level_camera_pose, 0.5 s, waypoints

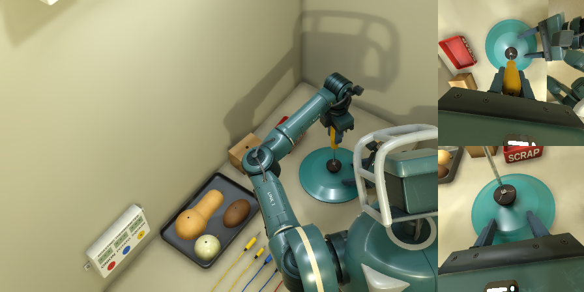R 241 1514 1042, -66 66 37, 49 1 87, 64. L 188 1350 1066, 0 100 0, 42 0 -91, 27. Base. Camera 1552, -9 78 61, 99 11 0
R560879510434566537549501587064 L547837517500600500542500409027 B500500500

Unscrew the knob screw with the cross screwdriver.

R560880510435567536549501587064 L547837518500600500445500416000 B500501500
